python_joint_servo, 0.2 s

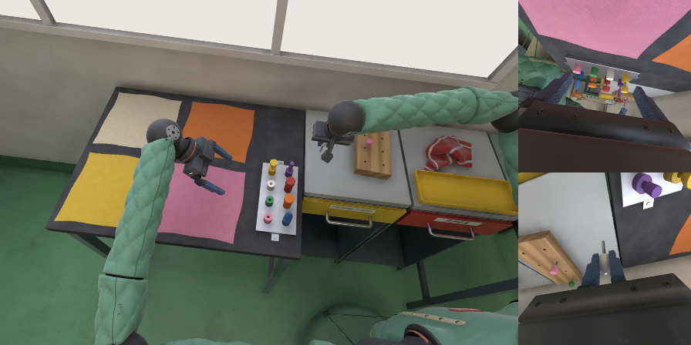R joints 108 9 -89 101 -91 97 -72, 684 190 988, 33 -10 -94, 31 95 0, 17. L joints 95 81 -83 99 138 -98 -82, 631 516 963, -22 -67 -70, 95 -31 0, 110. Torso joints 452. Base. Camera 196 549 1709, 49 -16 -86, -19 -98 7
right.servo_j([1.887, 0.165, -1.546, 1.754, -1.593, 1.693, -1.254])
right.gripper.move(0.017)
left.servo_j([1.658, 1.409, -1.449, 1.725, 2.409, -1.707, -1.426])
left.gripper.move(0.110)
torso.move(0.452)
base.move(0.000, 0.000, 0.000)

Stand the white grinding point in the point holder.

right.servo_j([1.893, 0.083, -1.538, 1.710, -1.585, 1.700, -1.217])
right.gripper.move(0.012)
